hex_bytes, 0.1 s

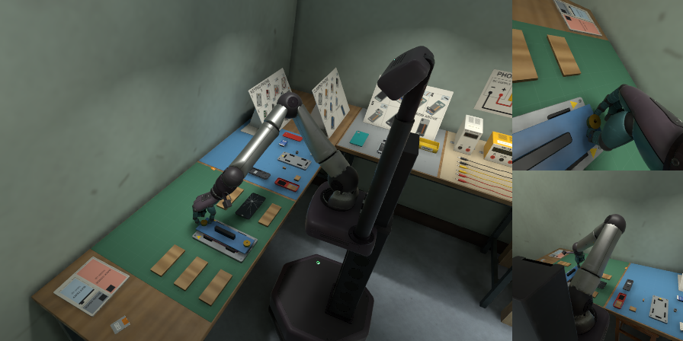R -156 965 890, 0 100 0, -99 0 -14, 14, tips 15 26 124, 15 66 126, 7 43 74, -10 40 66, -21 39 59. Base. Camera 1012, 3 62 79, 100 -5 0

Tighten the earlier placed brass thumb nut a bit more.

8077FD8037ED81081BEAF80180C80080080C801800800800800800800800800800800800800
